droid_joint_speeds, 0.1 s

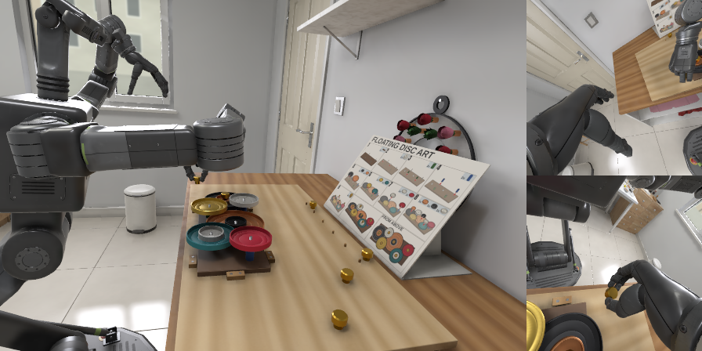R joints 102 27 -88 95 128 -76 -64, 394 -7 98, 1 0 -100, -64 77 -1, 19, tips 16 30 124, 24 64 125, 7 64 125, -10 43 56, -22 42 51. L joints 149 65 -74 124 -66 110 -115, 281 250 347, 0 0 -100, -100 0 0, 96, tips 15 12 123, 21 -106 124, 4 -106 125, -13 -107 122, -28 -104 102. Torso joints 217. Base. Camera 158 -883 372, 46 84 -27, 89 -46 7

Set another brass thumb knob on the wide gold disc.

[0.00, -0.25, 0.11, -0.36, 0.12, -1.21, -1.51, 0.96, 0.000, 0.000, 0.000, 0.000, 0.000, 0.000, 0.000, 0.000, 0.000, 0.000, 0.000, 0.000, 0.000, 0.000, 0.000, 0.00, 0.00, 0.00, 0.00, 0.00, 0.00, 0.00, 0.00, 0.000, 0.000, 0.000, 0.000, 0.000, 0.000, 0.000, 0.000, 0.000, 0.000, 0.000, 0.000, 0.000, 0.000, 0.000, 0.001, 0.000, 0.000, 0.00]
